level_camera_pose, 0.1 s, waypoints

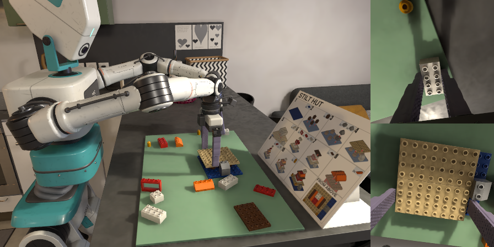R 85 461 850, 0 100 0, 20 0 -98, 128. L 172 488 1135, 20 98 -2, 12 0 99, 31. Base. Camera 1415, -1 37 93, 100 2 0
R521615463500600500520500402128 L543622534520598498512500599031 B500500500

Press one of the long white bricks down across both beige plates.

R521610462500600500521500402128 L543618532520598498512500599000 B501500500
